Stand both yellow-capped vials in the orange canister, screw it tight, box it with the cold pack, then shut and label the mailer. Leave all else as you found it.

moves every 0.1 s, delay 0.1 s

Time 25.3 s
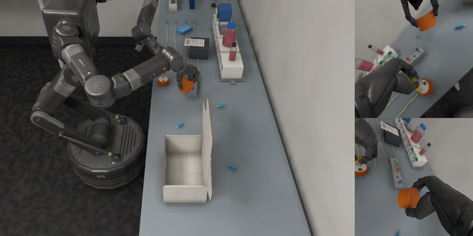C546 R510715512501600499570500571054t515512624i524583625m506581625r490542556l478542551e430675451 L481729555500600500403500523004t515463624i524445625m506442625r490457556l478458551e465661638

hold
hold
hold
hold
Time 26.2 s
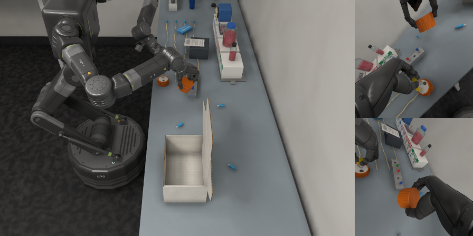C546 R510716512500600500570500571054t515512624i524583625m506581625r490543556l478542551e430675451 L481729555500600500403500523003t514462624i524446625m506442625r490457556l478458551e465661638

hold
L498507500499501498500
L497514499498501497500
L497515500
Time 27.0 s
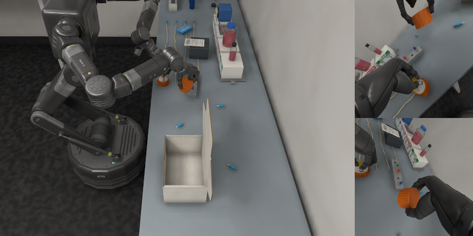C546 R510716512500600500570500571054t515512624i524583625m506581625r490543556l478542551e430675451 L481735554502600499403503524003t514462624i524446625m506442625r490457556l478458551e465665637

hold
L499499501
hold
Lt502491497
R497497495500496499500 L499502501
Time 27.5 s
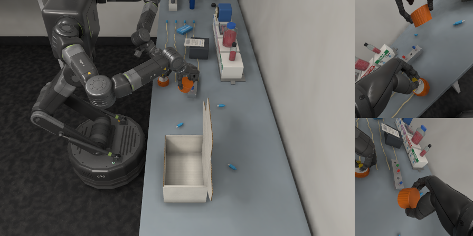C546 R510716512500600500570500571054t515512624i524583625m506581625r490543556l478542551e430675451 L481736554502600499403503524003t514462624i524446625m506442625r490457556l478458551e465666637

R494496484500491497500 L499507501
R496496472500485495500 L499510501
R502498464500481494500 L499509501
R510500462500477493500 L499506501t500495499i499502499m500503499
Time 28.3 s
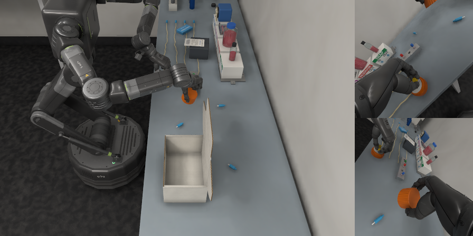C546 R515717492515599504527492596054t515512624i524583625m506581625r490543556l478542551e431677452 L481741554502600499403503524006t515464624i524445626m506441625r490457556l478458551e465668637

R492512532499463488500 L499497501t500503500i500497500m500497500
R479512550499465488500 L499492501t500505500i500492500m500495500r500502504l501502502
R471510559499471490500 L499484501i500494500m500497500r500501503l501502503
R467508561500476492500e500509503 L499477509t500504500i500494500m501497500r500502507l501502506
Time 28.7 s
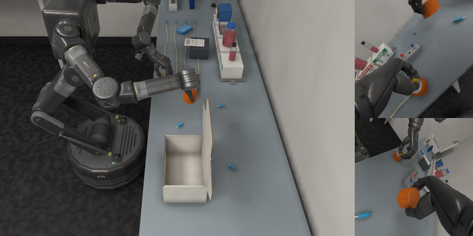C546 R514721503526596513482492598054t515512624i524583625m506581625r490543556l478542551e435681456 L481740555502600499403503524013t515467624i524441626m506437625r490458557l478459551e465668637

R465506561500480494500e502507504 L499475525t500508500i499492500m501493500
R464505560500483495500e503508505 L500479542t500512500i499487500m500488500r500500504
R463505561500484495500e505509508 L499486554t500511500r500500502l500500502
R463505560500486495500 L499494560i500494500m500495500r500500502l500500502
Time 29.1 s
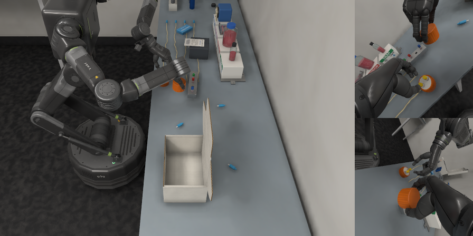C546 R498725530530593521451496587054t515512624i524583625m506581625r490543556l478542551e436686458 L481730566503600498403503524036t515478625i523427626m506426625r490459564l479461557e462660652

R462504560500486496500 L498500562
R464503555500488497500 L499503557500500500500
R471502545500491497500 L499502546
R480501530501494498500 L499500531r500501501
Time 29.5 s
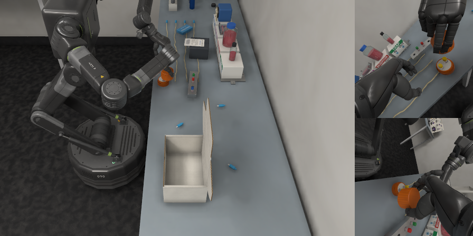C546 R485727551531591526437499578054t515512624i524583625m506581625r490543556l478542551e439689463 L480730587503600498403503524044t514483624i523424626m506424625r490459565l479461559e455659670

R490500514 L499499515
hold
R499499499
hold
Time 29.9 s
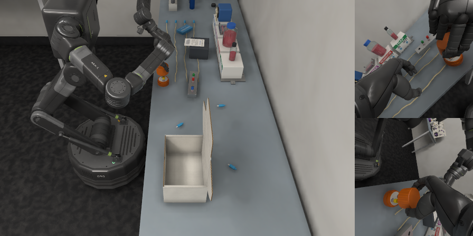C546 R480727559531591528433500574054t515512624i524583625m506581625r490543556l478542551e441691466 L480730595503600498403503524044t514483624i524424626m506424625r490460566l479461559e450659678

hold
hold
R500508499502500500500
R501517499504500500500
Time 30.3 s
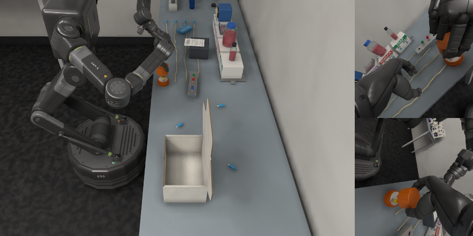C546 R480727559531591529433499574054t515512624i524583625m506581625r490543556l478542551e441691466 L480730595503600498403503524044t514483624i524424626m506424625r490460566l479461559e450659677

R501521499t503523496m500489498e495508499
R500518499
R500515500500500500500
R499512500
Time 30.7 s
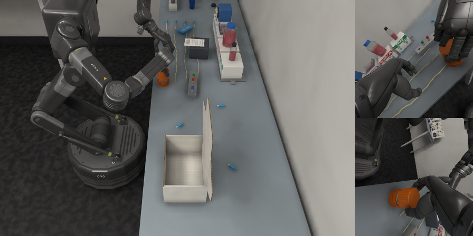C546 R481736558531590532433497574054t516512624i524583625m506581625r490543556l478542551e439694466 L480730595503600498403503524044t514483624i524424626m506424625r490460566l479461559e450659677

R499507501
hold
R499501500
hold
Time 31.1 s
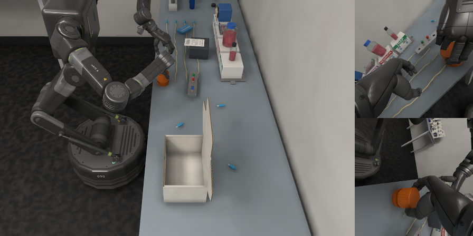C546 R481738558531590532433497574054t515512624i524583625m506581625r490543556l478542551e439695466 L480730595503600498403503524044t514483624i524424626m506424625r490460566l479461559e450659677

Rt501523496
hold
hold
hold
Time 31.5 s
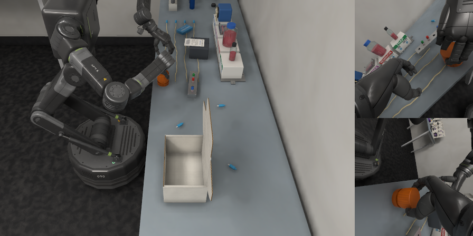C546 R481738558531590532433497574054t514513624i524583625m506581625r490543556l478542551e439695466 L480730595503600498403503524044t514483624i524424626m506424625r490460566l479461559e450659677

hold
hold
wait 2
Rt502516498i499492499m500492499 L505491510t501503500i500497500m500497500
Rt501505500i500498500m500498500 L512482520t501509500i500491500m500491500
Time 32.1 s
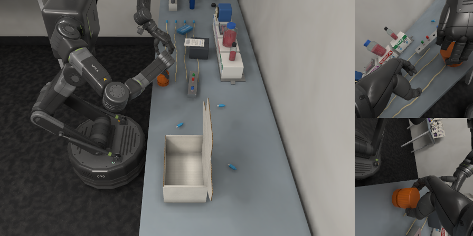C546 R481738558531590532433497574054t514513624i524583625m506581625r490543556l478542551e439695466 L480730595503600498403503524044t514483624i524424626m506424625r490460566l479461559e449658678

Rt500499500i500501500m500501500 L519472531501500501500t500512500i500487500m500488500
R499499501t500499500i500501500m500501500 L521469536501501502500
R499498500t500498500i500501500m500501500 L519470533501501502500m500495500
R500496500499500501500 L515476526t500502500e481485515
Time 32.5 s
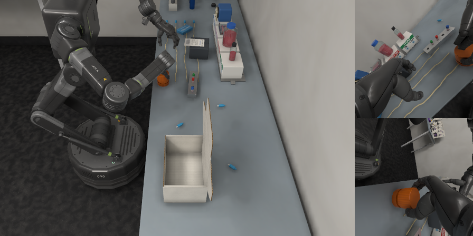C546 R481738558531590532433497574058t514511624i524585625m506584626r490543556l478542551e439695466 L488720607501600499403501525068t515494625i524411626m506412625r490460566l479461559e440651688

R500494501495500505500t500495500i500504500m500504500 L508486514
R500493502490500510500t501490500i500510500m500509500r500499502l500498504
R500494503484499515500i500508500r500498506l500499503
R502492503481499518500t501495500i500503500m500505499r500498504l501498504
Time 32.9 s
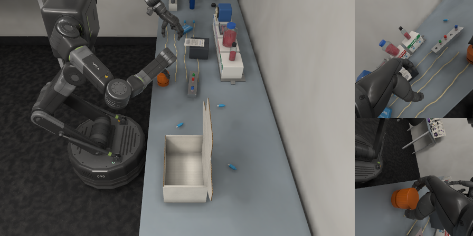C546 R481737558522595523433497575073t515503624i524592626m506590626r490542557l478540553e445692472 L491715612500600500403500525070t515496625i524411626m506411625r490460566l479461559e437649690

R502492503482500517500r500499506l501499505
R500494502486500513500r500499505
R499496501492500507500
R499498500497500503500r500500502l500500501
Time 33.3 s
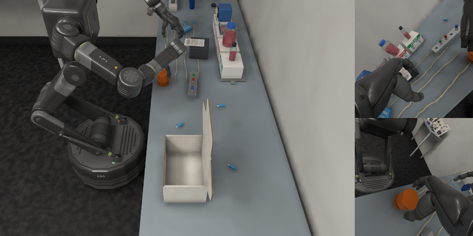C546 R481735559503600503433500574077t515500624i524593626m506593625r490541564l479539558e452688481 L491715613500600500403500525070t515496625i524411626m506411625r490460566l479461559e437649690

hold
R499499499
hold
hold
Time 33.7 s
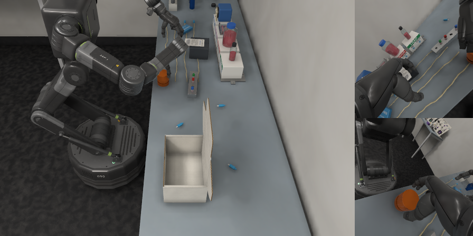C546 R480734559500600500433500574077t515500624i524593626m506593625r490541566l479539559e453688482 L491715612500600500403500525070t515496625i524411626m506411625r490460566l479461559e437649690

hold
R499500498
L499499499
hold
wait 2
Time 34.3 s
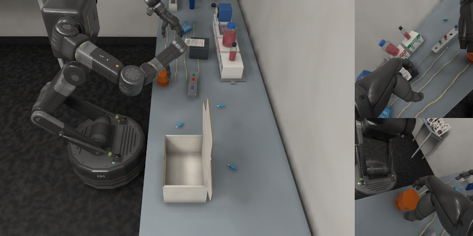C546 R480735558500600500433500574077t515500624i524593626m506593625r490541566l479539559e453688482 L491715612500600500403500525070t515496625i524411626m506411625r490460566l479461559e437649690

R499503500
R499507500t500504500i500498500m500497500
R499508500t500506500i500496500m500495500
R499504499i500496500m500495500
R499501499t500505500i500495500m500495500
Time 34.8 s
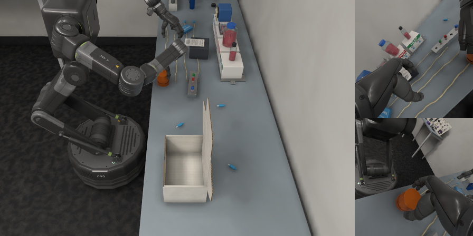C546 R481737558500600500433500574070t515505624i524590625m506589625r490541566l479539559e453689482 L491715612500600500403500525070t515496625i524411626m506411625r490460566l479461559e437649690

R499500500t500505500i500495500m500495500
Rt500505500i500495500m500495500
Rt500505500i500495500m500495500
Rt500505500i500495500m500495500
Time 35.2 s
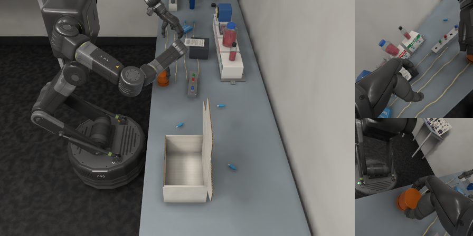C546 R480738558500600500433500574058t515510624i524583625m506583625r490541566l479539559e453689482 L491715612500600500403500525070t515496625i524411626m506411625r490460566l479461559e437649690

Rt500499500i500495500m501500500
Rt500505500i500498500m500498500
R500500499t500514499i499495500m500494499r500500498l500500498
R500502499t501523497i499492499m500490498r500500497l501500497
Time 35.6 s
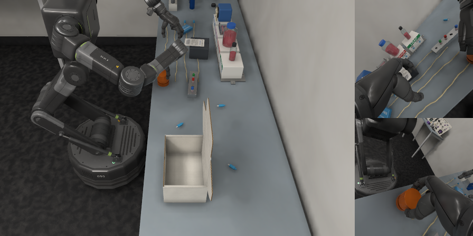C546 R481738558500600500433500574056t515511624i524582626m506582625r490541565l479539559e453689482 L491715612500600500403500525070t515496625i524411626m506411625r490460566l479461559e437649690

R499503499500512500500t501523497i499490499m500490498
R499504500500533500500t501523497i499488499m500488498r500500497l501501497e486503475
R499504499499549500500r500500497
R500504499500555500500t502523497l500500498 L499499499
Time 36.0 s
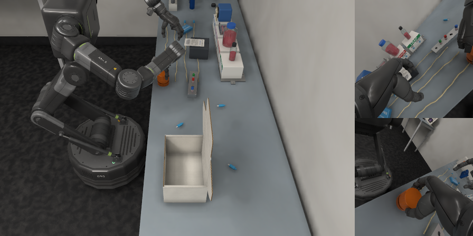C546 R481738559500600499465501594054t515512624i524581625m506581625r490540561l479540555e448690474 L491716612500600500403500525070t515496625i524411626m506411625r490460566l479461559e437649690

R500504498500553500500r500500497l500500498
R500504499500551500500e480505478
R500504499500550500500r500501497l500501498e483509486
R500504499500548500500e487514494
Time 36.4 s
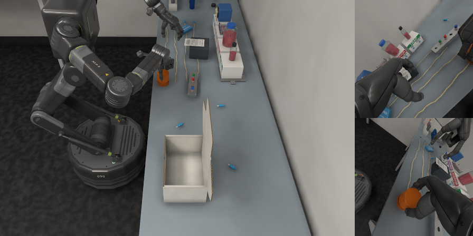C546 R481738559500600499526501597054t515512624i525581626m506581625r490540559l479540553e442690467 L491715612500600500403500525070t515496625i524411626m506411625r490460566l479461559e437649690

R500504499500548500500
R500504499500551500500r499501499l500501499
R500504498500554500500
R500504498500557500500
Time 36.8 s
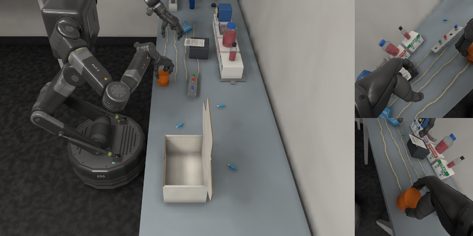C546 R481738558500600500586500552054t515512624i525581626m506581625r490542557l478541551e439699469 L491715612500600500403500525070t515496625i524411626m506411625r490460566l479461559e437649690

R500504498499558500500r500501499
R500503499499551500500e513524544
R500503499499541500500
R500503498499533500500
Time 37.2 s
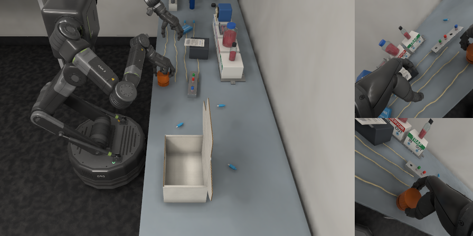C546 R481738558500600501599500486054t515512624i524581626m506581625r490543556l478541551e443709485 L491715613500600500403500525070t515496625i524411626m506411625r490460566l479461559e437649690

R499503499500530500500e515497525
R498504500500530500500e535460516
R499504499499532501500e545435516
R499504497499534501500e538435521
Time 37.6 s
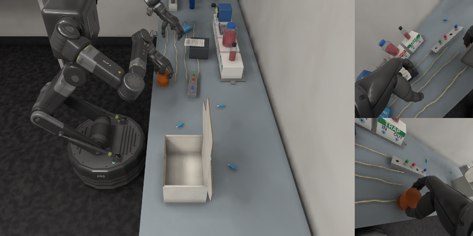C546 R481739559501600501588500452054t514512624i524581626m506581625r490543556l478541551e450704492 L491715612500600500403500525070t515496625i524411626m506411625r490460566l479461559e437649690

R499503497499530501500t504523497e525453522
R499503497499518500500
hold
hold
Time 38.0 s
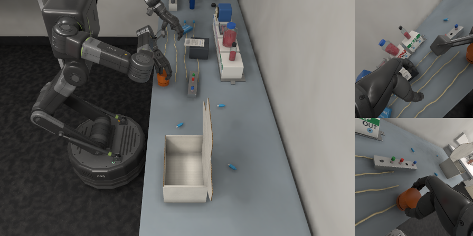C546 R481739558501600500567500426054t516511624i524581626m506581625r490543556l478541551e461685499 L491715613500600500403500525070t515496625i524411626m506411625r490460566l479461559e437649690

hold
R500494498e503489500 L501487494492497502500t500502500i500498500m500498500
R500484497500499500500e505477498 L502475489482493505500t500503500i500497500m500496500
R503467494501490495500e506455487 L503462485473489506500t500503500m500497500
